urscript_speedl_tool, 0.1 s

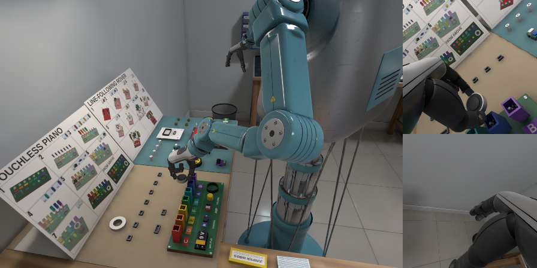R 166 413 1303, 0 100 0, -62 0 78, 96, tips 15 -12 123, 21 106 124, 4 106 125. L -77 580 664, 0 100 0, 98 0 -18, 18, tips 15 -24 124, 15 -70 125, 6 -45 62. Base. Camera 668, -1 53 85, 100 2 0

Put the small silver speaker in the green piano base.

speedl(in_tool([0.000, 0.000, 0.000, 0.00, 0.00, 0.00]), a=5) # right
rq_move(0) # right
set_thumb([0.000, 0.000, 0.000]) # right
set_index([0.000, 0.000, 0.000]) # right
set_middle([0.000, 0.000, 0.000]) # right
speedl(in_tool([0.084, 0.232, -0.051, 0.00, 0.00, 0.00]), a=5) # left
rq_move(247) # left
set_thumb([0.000, 0.000, 0.000]) # left
set_index([0.000, 0.000, 0.000]) # left
set_middle([0.000, 0.000, 0.000]) # left
set_base([0.000, 0.000, 0.00])
